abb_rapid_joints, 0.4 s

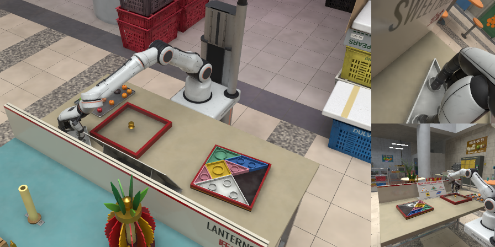R joints 10 45 59 -61 79 61, 779 -251 25, 0 0 -100, 16 -99 0, 37, tips 21 24 177, 22 104 178, 9 62 96, -14 57 85, -30 57 77. Torso joints 342. Base. Camera 1650 963 1348, -63 -41 -66, -56 83 2
MoveAbsJ [10.2,45.5,59.2,-60.7,78.7,61.4], vmax, fine, tool0;
g_MoveTo 37.4;
Set_thumb [21.3,24.0,176.7];
Set_index [21.6,103.9,177.9];
Set_middle [8.8,61.6,95.6];
Set_ring [-13.6,57.3,85.2];
Set_little [-29.8,57.5,76.9];
Set_torso [342.3];
Set_base [0.0,0.0,0.0];

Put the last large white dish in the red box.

MoveAbsJ [10.3,45.1,58.4,-60.6,80.1,59.9], vmax, fine, tool0;
g_MoveTo 22.5;
Set_thumb [22.2,39.5,174.6];
Set_index [23.1,89.0,175.2];
Set_middle [8.9,62.6,90.2];
Set_ring [-14.6,58.3,81.2];
Set_little [-30.1,58.9,72.8];
Set_base [0.1,0.0,0.0];
